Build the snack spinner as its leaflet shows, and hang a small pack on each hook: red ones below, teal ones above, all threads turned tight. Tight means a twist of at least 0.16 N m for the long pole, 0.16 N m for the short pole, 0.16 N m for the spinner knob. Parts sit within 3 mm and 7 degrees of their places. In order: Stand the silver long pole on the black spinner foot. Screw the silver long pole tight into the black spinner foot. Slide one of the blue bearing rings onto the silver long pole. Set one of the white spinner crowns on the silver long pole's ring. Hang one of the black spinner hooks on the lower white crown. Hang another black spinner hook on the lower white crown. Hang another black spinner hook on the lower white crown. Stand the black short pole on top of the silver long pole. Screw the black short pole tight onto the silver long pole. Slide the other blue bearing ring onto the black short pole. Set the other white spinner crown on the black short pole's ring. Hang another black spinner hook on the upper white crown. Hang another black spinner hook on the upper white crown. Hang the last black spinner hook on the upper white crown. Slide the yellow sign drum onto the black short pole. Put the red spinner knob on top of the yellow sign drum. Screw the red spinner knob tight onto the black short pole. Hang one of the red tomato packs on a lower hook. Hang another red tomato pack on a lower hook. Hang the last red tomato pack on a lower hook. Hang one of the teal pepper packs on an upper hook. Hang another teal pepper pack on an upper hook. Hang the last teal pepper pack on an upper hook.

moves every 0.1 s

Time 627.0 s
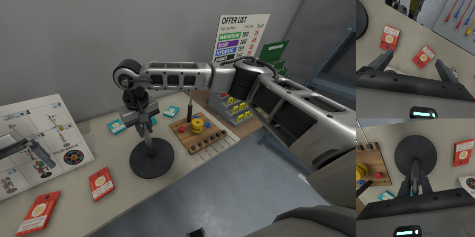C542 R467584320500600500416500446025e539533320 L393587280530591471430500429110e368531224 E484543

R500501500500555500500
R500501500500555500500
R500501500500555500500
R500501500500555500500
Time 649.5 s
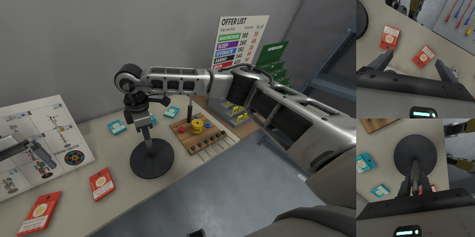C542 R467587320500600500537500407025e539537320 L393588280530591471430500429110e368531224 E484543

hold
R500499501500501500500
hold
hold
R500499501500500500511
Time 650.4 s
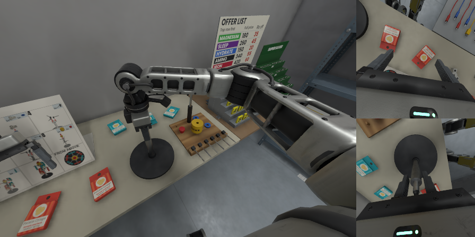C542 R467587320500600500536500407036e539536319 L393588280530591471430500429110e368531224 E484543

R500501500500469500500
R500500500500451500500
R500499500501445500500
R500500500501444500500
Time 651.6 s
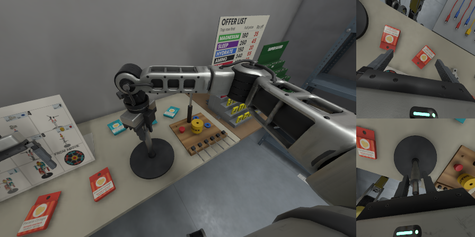C542 R467587320500600501531499595036e539534320 L393588280530591471430500429110e368531224 E484543

R500500500500444500500
R500500500500444499500
R500500500500444499500
R500500500500444500500
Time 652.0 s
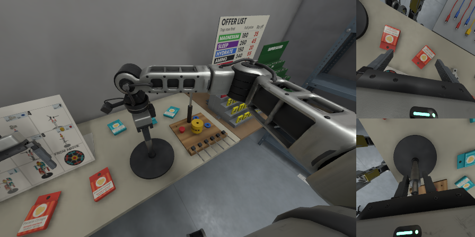C542 R467587320500600501448499586036e539534320 L393588280530591471430500429110e368531224 E484543

R500500500500444500500
R500500500500444500500
R500500500500444499500
R500500500500444499500
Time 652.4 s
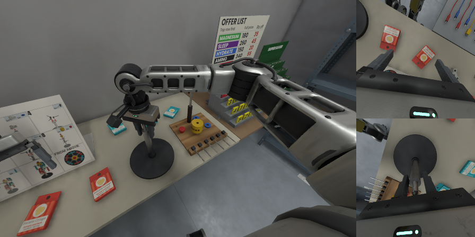C542 R467587321500600501401500516036e539533320 L393588280530591471430500429110e368531224 E484543

R500500500500444500500
R500500500500444500500
R500500500500444499500
R500500500500453499500
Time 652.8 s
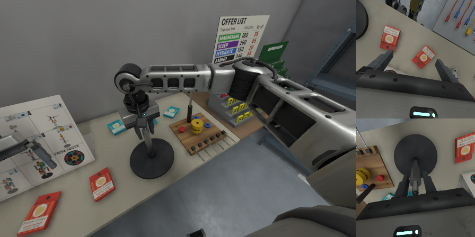C542 R467587320500600501422501437036e539533320 L393588280530591471430500429110e368531224 E484543

R500500500500475500500
R500500500500493500500
hold
R500500500
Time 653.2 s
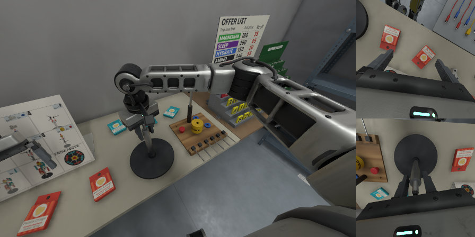C542 R467587320500600501431501427036e539533320 L393588280530591471430500429110e368531224 E484543

R500500500500500500465
hold
hold
hold
R500500500500509500500
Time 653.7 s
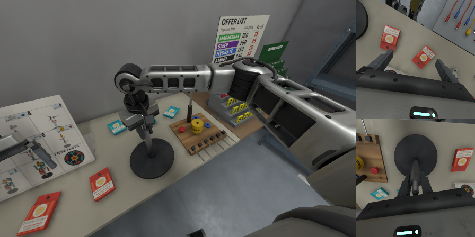C542 R467587320500600501431501427025e539533320 L393588280530591471430500429110e368531224 E484543

R501500500500531500500
R501500500500549500500
R501500500500555500500
R501500500500556500500
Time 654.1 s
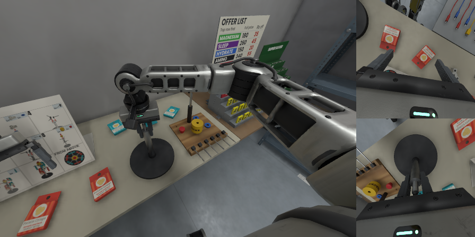C542 R467587321500600501402500482025e539533320 L393588280530591471430500429110e368531224 E484543

R500500500500556500500
R500500500500556500500
R500500500500556500500
R500500500500556500500
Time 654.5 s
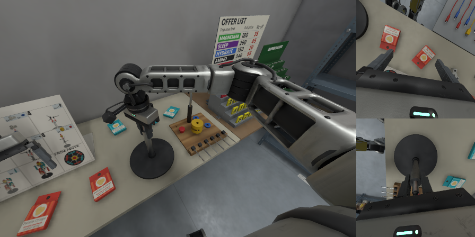C542 R467587320501600500423501563025e539534320 L393588280530591471430500429110e368531224 E484543

R500499500500556500500
R500499500500556500500
R500499500500556500500
R499499500500557500500
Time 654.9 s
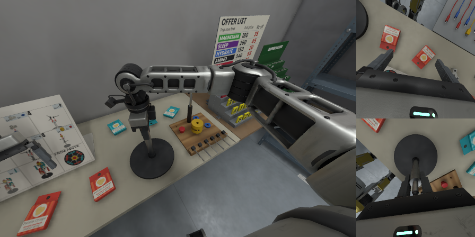C542 R467587320501600500497501600025e539534320 L393588280530591471430500429110e368531224 E484543

R499499500500557500500
R499499500500556500500
R499499500500556500500
R499499500500556500500e499498500
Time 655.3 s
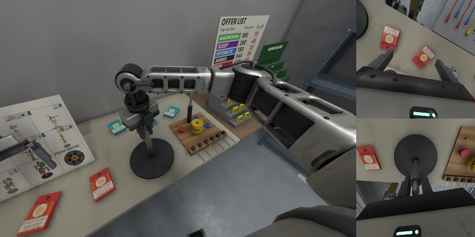C542 R467587320500600499575500567025e539535320 L393588280530591471430500429110e368531224 E484543

R499499501500556500500
R499499501500556500500
R499499501500556500500
R499499501500557500500
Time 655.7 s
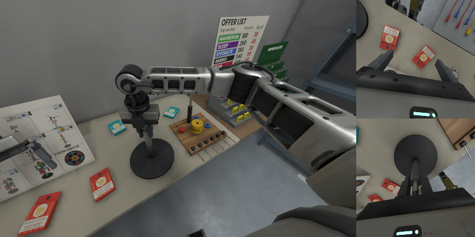C542 R467587320500600499599500488024e539535320 L393588280530591471430500429110e368531224 E484543

R499499501500557500500
R499499500500557500500
R499500500500557501500
R499500500500548500500
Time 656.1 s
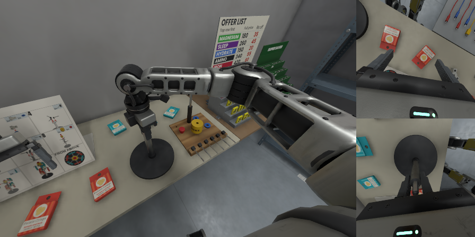C542 R467587320500600500556500417025e539536320 L393588280530591471430500429110e368531224 E484543

R499500501500527500500
hold
hold
R500500501500501500517
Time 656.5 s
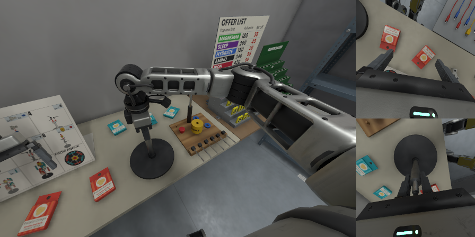C542 R467587320500600500536500407025e539536320 L393588280530591471430500429110e368531224 E484543

hold
hold
hold
hold
hold
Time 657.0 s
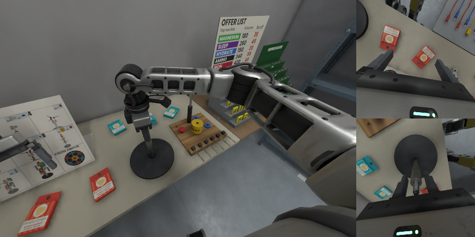C542 R467587321500600500535500406042e539536320 L393588280530591471430500429110e368531224 E484543

R500494500
R501487500
R503480501
R508478505
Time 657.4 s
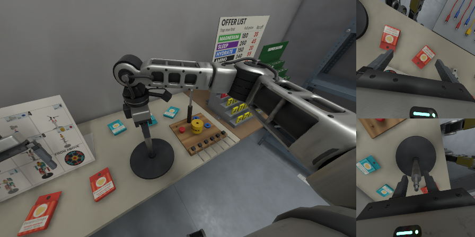C542 R468581321500600500535500406042e540533320 L393588280530591471430500429110e368531224 E484543

R521485513501498498500
R533496521501497497500
R544504528501496496500
R550509532502496496511
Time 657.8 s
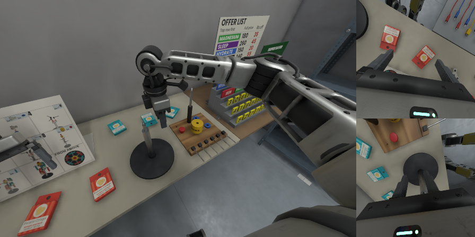C542 R484579331504600502539500408042e551531320 L393588280530591471430500429110e368531224 E484543

R551512533502496496500
R551512533502495495500
R551512533502495495500
R551513533502496496500
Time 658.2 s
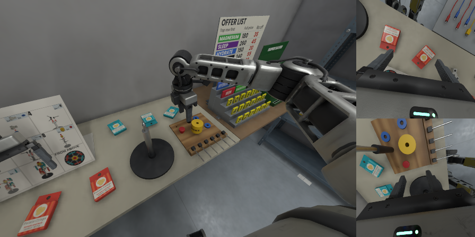C542 R507585346510599505546500411053e567533318 L393588280530591471430500429110e368531224 E484543

R549517531503496496500e528500492
R546522529503495495500
R542527528503495495500
R538534526503496496500
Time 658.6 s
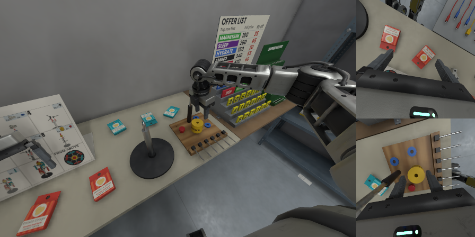C542 R527595359516598510552500415053e577534315 L393587280530591471430500429110e368531224 E484543

R535540523503496496500
R531542519503496496500
R522534514502497497500 L500500500
R513523509501498498500
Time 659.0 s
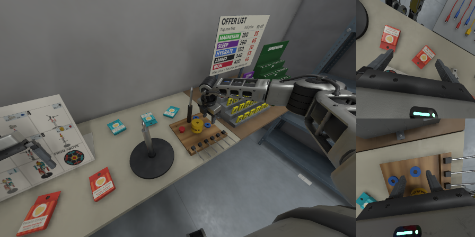C542 R539611367521597514557500417053e580541313 L393587280530591471430500429110e368531224 E484543

R506512504501499499500
hold
hold
hold
R499504501
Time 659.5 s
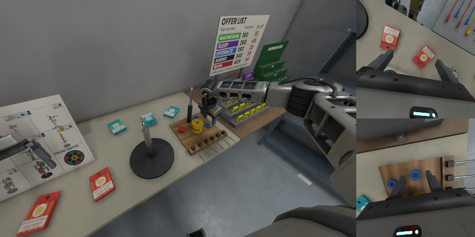C542 R540613367521597515557500418053e580542313 L393587280530591471430500429110e368531224 E484543

R498510501
R498518501
R498521501500499500500
R499514500
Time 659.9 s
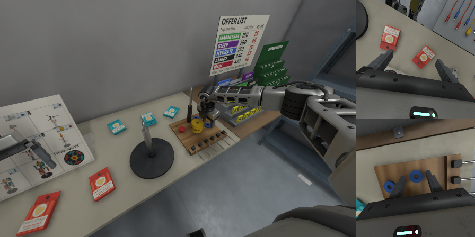C542 R539620368521597515557500418053e578545313 L393587280530591471430500429110e368531224 E484543

R500506500
hold
hold
R500500500500500500493
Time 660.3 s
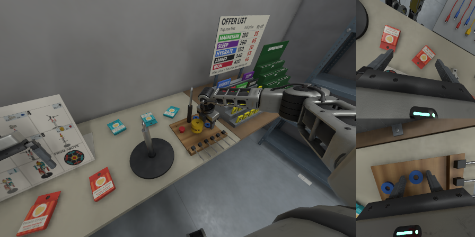C542 R539622368521597515558500418053e578546313 L393587280530591471430500429110e368531224 E484543

hold
hold
hold
R500500500500500500460
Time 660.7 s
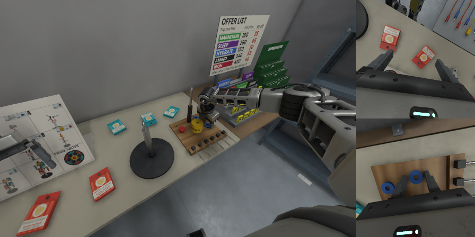C542 R539622368521597515558500418035e578546313 L393587280530591471430500429110e368531224 E484543

R500500500500500500460
R500500500500500500490
R500500500500500500490
R500500500500500500490
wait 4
R500494500
R500486500
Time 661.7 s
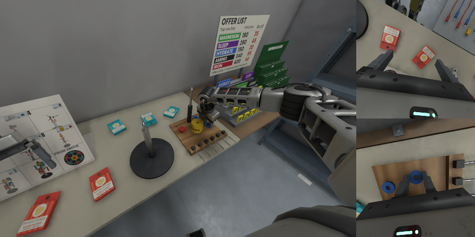C542 R539620368521597515558500418035e578545313 L393587280530591471430500429110e368531224 E484543

R499475500
R497466498500499500500
R490462492500494500500
R482463485500489500500
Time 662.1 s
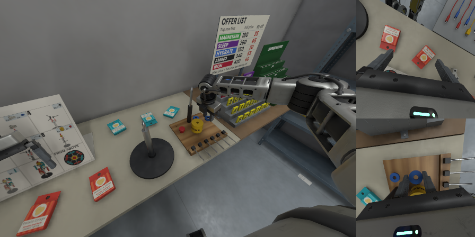C542 R536605365520597517563501422035e581540313 L393587280530591471430500429110e368531224 E484543

R473466478499484500500e501482501
R465468472499480500500
R461470468500478500500
R459471467500478500500
